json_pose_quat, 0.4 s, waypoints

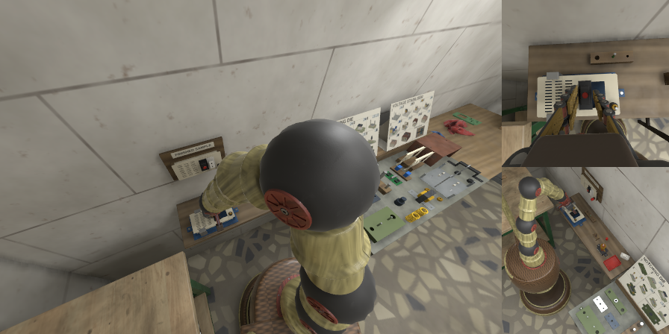R 420 296 984, 34 11 -93, 28 -96 -1, 33. Camera 51 183 1717, 64 -10 -76, -15 -99 0
{"arm": {"position": [0.420, 0.296, 0.984], "rotation": [0.032, -0.974, -0.136, -0.178], "gripper": 0.033}}

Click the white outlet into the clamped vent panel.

{"arm": {"position": [0.417, 0.283, 1.035], "rotation": [0.032, -0.973, -0.147, -0.177]}}
